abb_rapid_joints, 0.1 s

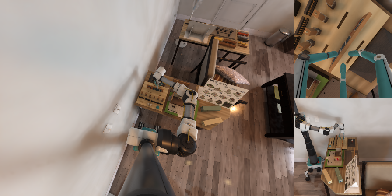R joints 72 15 -92 76 74 -80 67, 629 -9 118, -1 0 -100, 100 -8 -1, 33, tips 0 -23 199, 20 11 199, -20 12 199. Torso joints 510. Base. Camera 33 6 1213, 35 7 -93, 20 -98 0
MoveAbsJ [71.7,15.0,-91.6,75.9,74.3,-80.1,67.2], vmax, fine, tool0;
g_MoveTo 33.4;
Set_thumb [0.0,-23.0,199.3];
Set_index [19.9,11.3,199.4];
Set_middle [-20.1,12.0,199.4];
Set_torso [509.6];
Set_base [0.0,0.0,0.0];

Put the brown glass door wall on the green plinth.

MoveAbsJ [70.9,12.1,-91.4,72.5,73.4,-79.4,70.3], vmax, fine, tool0;
g_MoveTo 33.7;
Set_thumb [0.0,-23.2,199.4];
Set_index [20.3,11.4,199.5];
Set_middle [-20.1,11.3,199.0];
Set_base [0.0,-0.1,0.0];
